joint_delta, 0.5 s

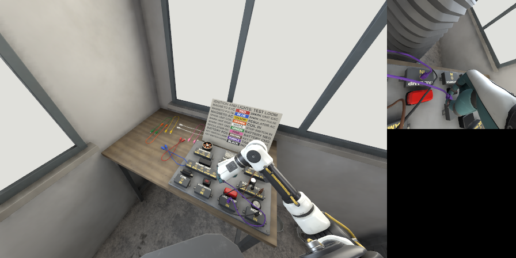R joints 1 43 125 80 -92 -71, 354 -243 85, 20 3 -98, -18 98 -1, 0, tips 14 36 124, 16 56 125, 6 45 63, -10 42 56, -22 41 51. Torso joints 372. Base. Camera 85 -25 667, 74 -20 -64, -25 -97 0

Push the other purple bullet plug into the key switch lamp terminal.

R548621562500605888501t507525489i505476488m500500500r500500500l501499501 B500500500
